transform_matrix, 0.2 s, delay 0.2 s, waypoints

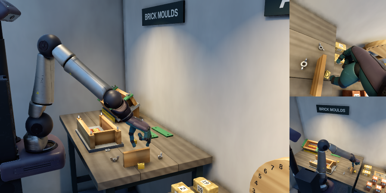R 439 -243 108, 0 1 -100, 93 -37 0, 26, tips 15 18 124, 16 75 125, 7 43 74, -10 40 66, -22 39 60. Base. Camera -68 -1269 575, 45 87 -22, 89 -46 -2
matrix: 0.368 0.930 -0.001 0.439 0.930 -0.368 0.006 -0.243 0.005 -0.003 -1.000 0.108; gripper: 0.026; thumb: 0.015 0.018 0.124; index: 0.016 0.075 0.125; middle: 0.007 0.043 0.074; ring: -0.010 0.040 0.066; little: -0.022 0.039 0.060
base: 0.000 0.000 0.000

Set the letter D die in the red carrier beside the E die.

matrix: 0.374 0.928 -0.001 0.434 0.928 -0.374 0.002 -0.254 0.001 -0.001 -1.000 0.046; gripper: 0.025; thumb: 0.015 0.019 0.124; middle: 0.007 0.044 0.073
base: 0.000 0.001 0.000
